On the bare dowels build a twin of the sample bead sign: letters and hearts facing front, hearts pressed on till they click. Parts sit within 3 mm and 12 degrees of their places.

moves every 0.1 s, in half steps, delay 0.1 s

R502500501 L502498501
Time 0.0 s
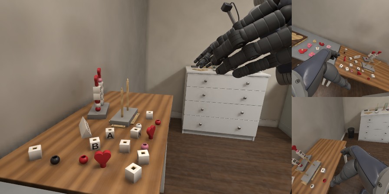C516 R553513428431572506515506599096t515488623i521606624m504606625r487607622l472604602e643521421 L537499316479559578595494531096t515512623i521394624m504394625r487393622l472396602e617527310

Rm500498500
Ri498500500m500481499r500489501l500498501
Ri496500500m500456485r500458494l502476507
Ri495500500m502445462r502437467l506446496
Rm502460457r503450448l507440468
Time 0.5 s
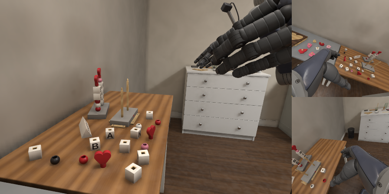C516 R553513428431572506515506599091t515488623i519605624m504583622r487589622l472597606e643521421 L537499316479559578595494531096t515512623i521394624m504394625r487393622l472396602e617527310

Ri498500500m502483470l505463455
Rl501490465
Rm500499494l500500486
Rt500501500i500499500m500500495r500501495l500501494
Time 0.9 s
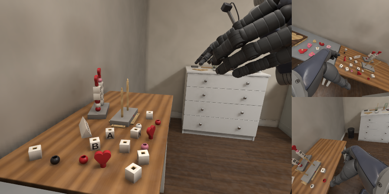C516 R553513428431572506515506599072t515488623i515605624m506543579r490539571l479538566e643521421 L537499316479559578595494531096t515512623i521394624m504394625r487393622l472396602e617527310

R497506501t500509501i500491501
R487518499500498496500t500514501i500488501
R471540497499494491500t500515501i500485501
R453560494501492487500t500513500i500486500
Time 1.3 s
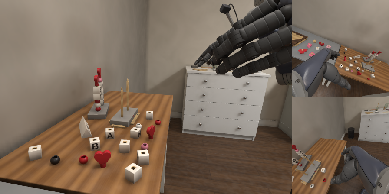C516 R552515428432573506514505599059t515496624i515596625m506543574r490540566l479539560e643521420 L537499316479559578595494531096t515512623i521394624m504394625r487393622l472396602e617527310

R443574492502490486500t500513500i500487500
R439580490502490484500t500513500i500488500
R439584490500488483500t500507500i500497500
R437584491500488483500t500511499i500489499m500500499r500500499l500500499
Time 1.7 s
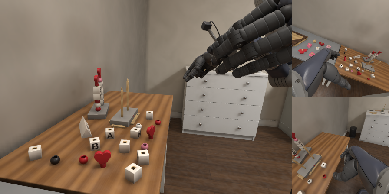C516 R540531426440580502508503600033t515513624i515579625m506543574r490540566l479539560e635524419 L537499316479559578595494531096t515512623i521394624m504394625r487393622l472396602e617527310

R437582491502490484500t500501500i500496500m500501500r500500499l501500500
R437582490502490484500t500502500i500497500m500500501r499500500
R439580490502490484500t501509499i501491499m501500500r500500499l501500500
R441576491502490484500t502524494i503477494m500500497r500500497l500500498
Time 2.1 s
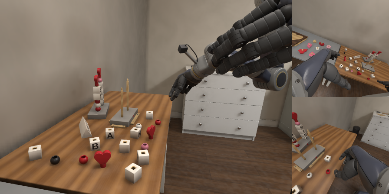C516 R526550423451587499500501600025t515519624i516573625m506544574r490540566l479539559e621527423 L537499316479559578595494531096t515512623i521394624m504394625r487393622l472396602e617527310

R452562491501492487500t500504500i500496500m500500499r500501500l499500500
R470540494501494492500t499491502i498510502m500500501r500500501l500500501
R486520497m500500502r500500502
R496508498
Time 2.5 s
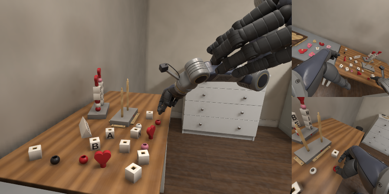C516 R515564422460591498495500600011t516528623i516565625m506543573r490540565l478539559e609528427 L536499316479559578595494531096t515512623i521394624m504394625r487393622l472396602e617527310

hold
Ri500501500
L502500501
hold
hold
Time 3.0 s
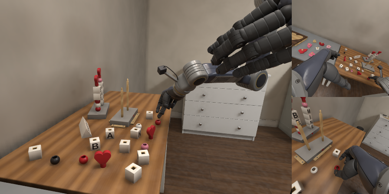C516 R514566422460592498494500600023t515520625i515573625m506544574r490540566l479539560e608528427 L537499316479559578595494531096t515512623i521394624m504394625r487393622l472396602e617527310

hold
hold
hold
R504498502
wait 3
R500504500
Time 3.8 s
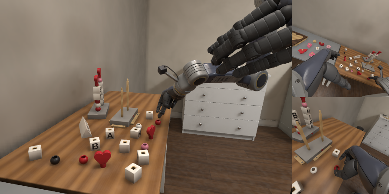C516 R515565422460592498494500600023t515520625i515573625m506544574r490540566l479539560e608528427 L537499316479559578595494531096t515512623i521394624m504394625r487393622l472396602e617527310

R500510500
R502520501
R503530499501498498500
R501532498
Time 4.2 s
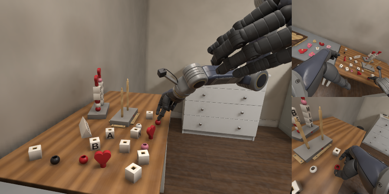C516 R514569422460592498494500600023t515520625i515573625m506544574r490540566l479539560e608528427 L537499316479559578595494531096t515512623i521394624m504394625r487393622l472396602e617527310

R500530500
R502524501
R502514501
R502506501
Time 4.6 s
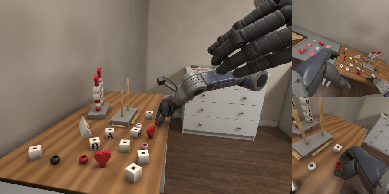C516 R514575421461592498493499600023t515520625i515573625m506544574r490540566l479539560e608528427 L537499316479559578595494531096t515512623i521394624m504394625r487393622l472396602e617527310

hold
hold
Rt500505500i500496500
Rt500506500i500495500
Rt500506500i500495500
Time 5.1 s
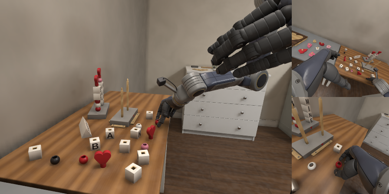C516 R514575421461592498493500600020t516522625i515571625m506544574r490540566l479539560e608528427 L537499316479559578595494531096t515512623i521394624m504394625r487393622l472396602e617527310

Rt500506500i500495500
Rt499506500i500495500
Rt499506500i500495500
Rt499502499i500498499
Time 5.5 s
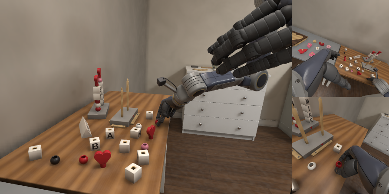C516 R514575421461592498493500600012t516528625i515566626m506544574r490540566l479539560e608528427 L537499316479559578595494531096t515512623i521394624m504394625r487393622l472396602e617527310

Rt500506498i501494498m500500499r500500499l500500499
R500498500t500509497i501491497m500500497r500500497l500500497
R500484500i501492498l501500497
R497468501m500500497r500500497
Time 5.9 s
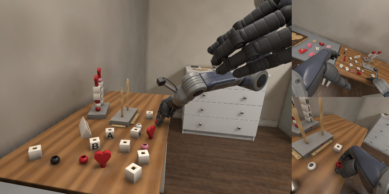C516 R514575421461592498494500600010t516529624i515564625m506544572r490540564l479539558e608528427 L537499316479559578595494531096t515512623i521394624m504394625r487393622l472396602e617527310

R487444501499498502500m500500497r500500497l501501498
R472424504500494500500m500500497l500500498
R457418506500490500500m500500497r500500497l500500498
R441418506500488500500m500500497r500500497l500500498e433488522
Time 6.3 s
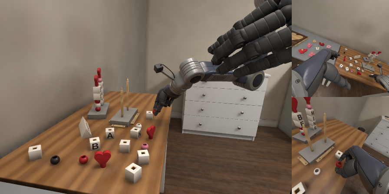C516 R510562422461592497490500600010t515529624i515564625m507544569r490540561l479540555e605528428 L537499316479559578595494531096t515512623i521394624m504394625r487393622l472396602e617527310

R436418509498488499500e422482527
R433418510500488500500t501508498m500500497r500501498l500501498
R433420510500486500500
R434424508500486500500
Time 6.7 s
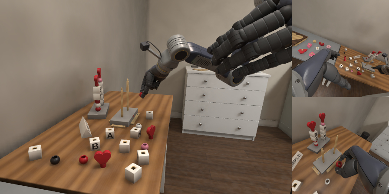C516 R495544424461592493481500598010t516529624i515564625m507544565r490540558l479540553e589524433 L537499316479559578595494531096t515512623i521394624m504394625r487393622l472396602e617527310

R430438508499486502500m500501498r500501499l500501499
R430458508499486502500
R445478508500488500500
R465490505500492500500r499501499
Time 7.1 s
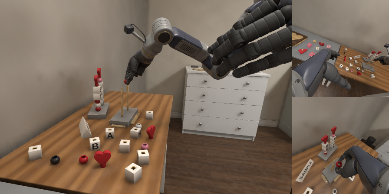C516 R480533425462592489471500596010t516529624i515564625m507545563r490541557l478541552e574517436 L537499316479559578595494531096t515512623i521394624m504394625r487393622l472396602e617527310

R483496504499496502500
R495498502
R500500500
hold
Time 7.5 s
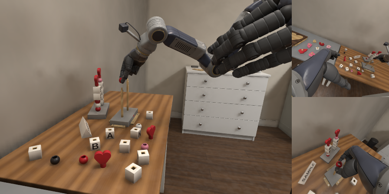C516 R476532426463592487468500595010t516529624i515564625m507545563r490542556l478542551e571515436 L537499316479559578595494531096t515512623i521394624m504394625r487393622l472396602e617527310

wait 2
R503502499
R503508499497500501500
R502516496
R501520498496500500500
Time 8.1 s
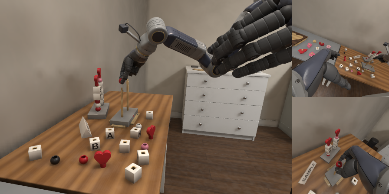C516 R476533426462592487468501595010t516529624i515564625m507545563r490542556l478542551e571515436 L537499316479559578595494531096t515512623i521394624m504394625r487393622l472396602e617527310

R501522498
R503524499497500501500
R503530499e509504504
R502536501
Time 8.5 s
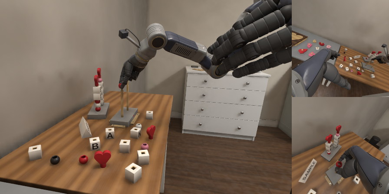C516 R476538425462591484468503595010t516529624i515564625m507545563r490542556l478542551e573517435 L537499316479559578595494531096t515512623i521394624m504394625r487393622l472396602e617527310

R502550501
R502562501
R502572501
R503574499
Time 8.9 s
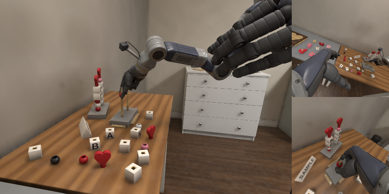C516 R476549425462591484468503595010t516530624i515564625m507545563r490542556l478542551e576518435 L537499316479559578595494531096t515512623i521394624m504394625r487393622l472396602e617527310

R504572500
R502564501
R503548499
R504530500t501505499i500494499
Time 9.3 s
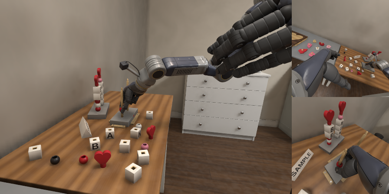C516 R476565425462591484468503595010t516530624i515564625m507545563r490542556l478542551e579520434 L537499316479559578595494531096t515512623i521394624m504394625r487393622l472396602e617527310

R504514502t500502500i500498500
Rt500499500i500501500
Rt500498500i501502500
Rt499497500i500503500
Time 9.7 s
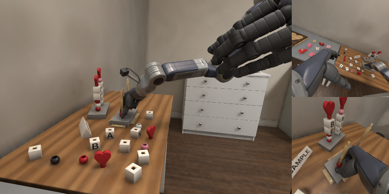C516 R476569425462591484468503595011t516529624i515565625m507545563r490542556l478542551e579520433 L537499316479559578595494531096t515512623i521394624m504394625r487393622l472396602e617527310

Rt500496500i500505500
Rt499494500i499508500m500499505r500500503l500499502
Rt499494500i499509500m500499506r500499504l501498505
Ri499508500m500500506r500498507l500499504
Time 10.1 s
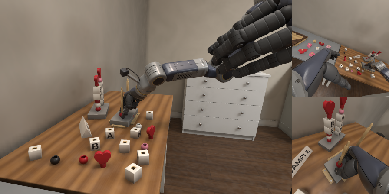C516 R476570425462591484468503595017t516525624i516568625m507544564r490542557l478541552e579520433 L537499316479559578595494531096t515512623i521394624m504394625r487393622l472396602e617527310

Rt500498500i500507500m500500506
Rm500500505r500499505l500500502
Ri500503501r500500502
Rm500500502r500500502
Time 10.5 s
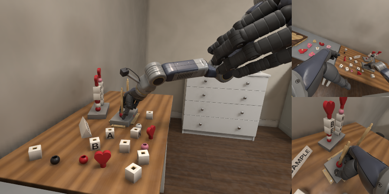C516 R476570425462591484468503595024t515521624i515576625m507544572r490540564l478540556e579520433 L537499316479559578595494531096t515512623i521394624m504394625r487393622l472396602e617527310

Ri499501501l501500502
Ri499500500
R502500501i499500500
R509494504l500499501
R521484506i500499500e513506510
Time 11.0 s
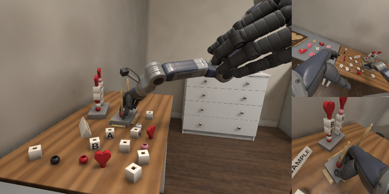C516 R476569425462591484468503595024t515521624i515576625m507544574r490540566l479540559e579520433 L537499316479559578595494531096t515512623i521394624m504394625r487393622l472396602e617527310

R533474503500502500500i500498500
R546472493500506500500i501497500
R552478474502514501500
R550490456504522502500
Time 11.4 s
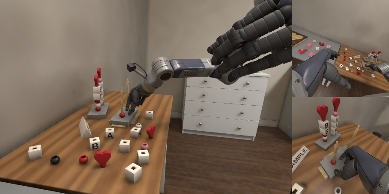C516 R484564425461591486472503596023t515521624i515574626m507544574r490540566l478539560e585522434 L537499316479559578595494531096t515512623i521394624m504394625r487393622l472396602e617527310

R545502443504526500500
R537508442503524499500
R527508455502518501500
R518504473502512501500
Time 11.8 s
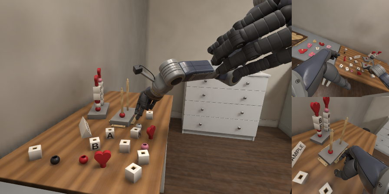C516 R493565413459591495489500599023t515521624i515573626m507544574r490540566l478539560e584523429 L537499316479559578595494531096t515512623i521394624m504394625r487393622l472396602e617527310

R510502487
R504500495498502499500
hold
hold
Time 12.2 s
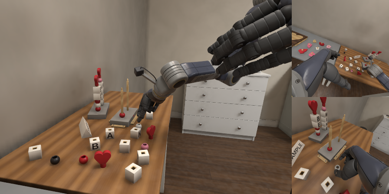C516 R494566410459591497493500600023t515521624i515573626m507544574r490540566l478539560e583522427 L537499316479559578595494531096t515512623i521394624m504394625r487393622l472396602e617527310

R502504501
R502510501
R502520501
R502528501
